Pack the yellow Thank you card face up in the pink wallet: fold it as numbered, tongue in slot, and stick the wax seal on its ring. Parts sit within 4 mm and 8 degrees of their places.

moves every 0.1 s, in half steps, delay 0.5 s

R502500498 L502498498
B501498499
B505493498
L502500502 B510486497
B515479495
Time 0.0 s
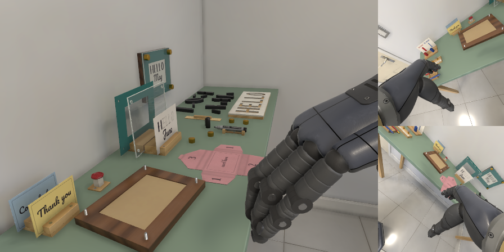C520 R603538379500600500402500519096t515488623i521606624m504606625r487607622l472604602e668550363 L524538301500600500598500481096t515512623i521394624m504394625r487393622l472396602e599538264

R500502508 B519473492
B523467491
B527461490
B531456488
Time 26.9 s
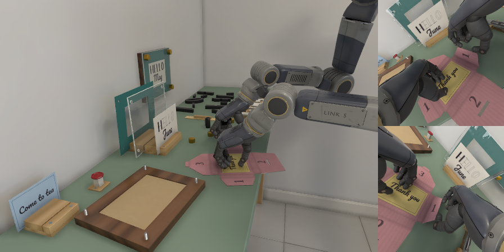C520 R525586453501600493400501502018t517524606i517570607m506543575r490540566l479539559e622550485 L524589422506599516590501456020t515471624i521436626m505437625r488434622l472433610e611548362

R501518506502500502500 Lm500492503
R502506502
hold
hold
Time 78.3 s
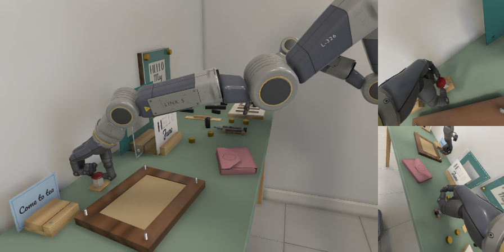C520 R554569477492600496408491461000t533578595i529610622m506540564r490538558l478538555e645550461 L433587403497600501594503465018t517477606i517432608m506457574r490460566l479461560e535525385

Li501507497m500500497r500500497l501500497
Lt500495499i501507498m500500497r500500497l501500497
Lm500500497r500500497
Lm500500497r500500497l500500498
Lm500500497r500500497l500500498
hold
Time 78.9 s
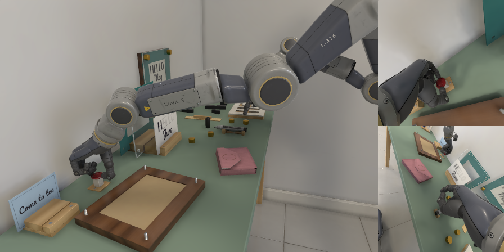C520 R554569477492600496408491461000t533578595i529610622m506540564r490538558l478538555e645550461 L433587403497600501594503465015t517475606i517434607m506456572r490460564l479461557e535525385

L504494499m500500497r500499497l500499498
L504484499
L504464501m500500497l500499498
L509446502m500499498r499499499l500499499
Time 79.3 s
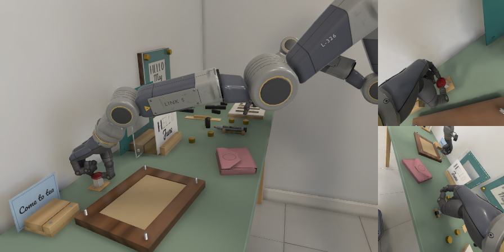C520 R554569477492600496408491461000t533578595i529610622m506540564r490538558l478538555e645550461 L433587403497600501594503465014t517474606i517434608m506456568r490460560l479461554e535525385

L529442504500498500500t499498499i501506498l500499499
L555450507500494500500t499500499i501504498m500499500r500498500l500499500e549540519
L586472513500492500500t500499499i501505498m500500501r500499501l500500501e575558520
L609488517500490500500t500498499
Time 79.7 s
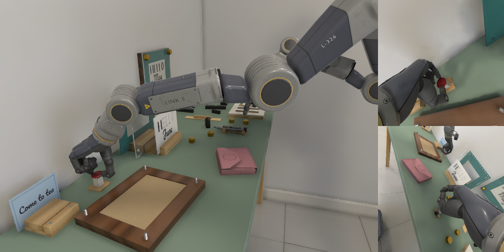C520 R554569477492600496408491461000t533578595i529610622m506540564r490538558l478538555e645550461 L434582403497600501594503465014t517474606i517434608m506456564r490459557l479460552e536526386

L622498516500488498500t500497499i501506497r500500499
L624500518500486498500m500500499l500499499
L620502517500488498500t500496498i501507496r500499499
L614502518500488498500
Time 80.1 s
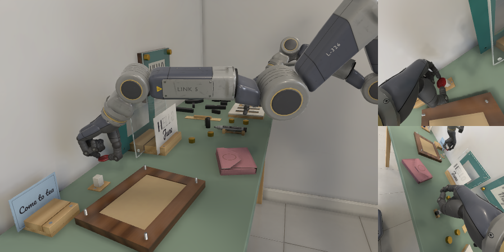C520 R554569477492600496408491461000t533578595i529610622m506540564r490538558l478538555e645550461 L444574405496600501595504469015t517474606i517434608m506455564r490458557l478459552e547535389

L609502523500488498500r500499499
L608502531500490498500
L610502539500490498500
L613504547500488498500
